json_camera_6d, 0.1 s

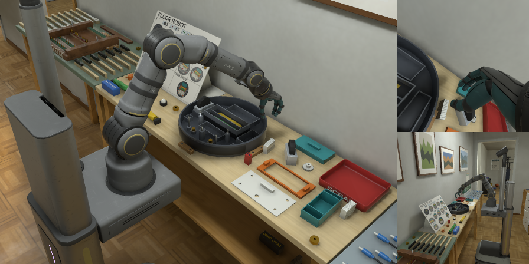R 242 -61 1419, -2 80 60, 88 -27 40, 33, tips 13 16 104, 18 62 105, 4 62 105. Base. Camera 922, 1 -81 -59
{"arm": {"position": [0.242, -0.061, 1.419], "rotation": [-0.482, -0.531, 0.697, 0.876, -0.273, 0.398], "gripper": 0.033, "thumb": [0.013, 0.016, 0.104], "index": [0.018, 0.062, 0.105], "middle": [0.004, 0.062, 0.105]}, "base": [0.000, 0.000, 0.000]}

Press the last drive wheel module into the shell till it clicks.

{"arm": {"position": [0.293, -0.035, 1.385], "rotation": [-0.102, -0.584, 0.805, 0.995, -0.051, 0.089], "gripper": 0.033, "thumb": [0.013, 0.016, 0.104], "index": [0.018, 0.062, 0.105], "middle": [0.004, 0.062, 0.105]}, "base": [0.000, 0.000, 0.000]}
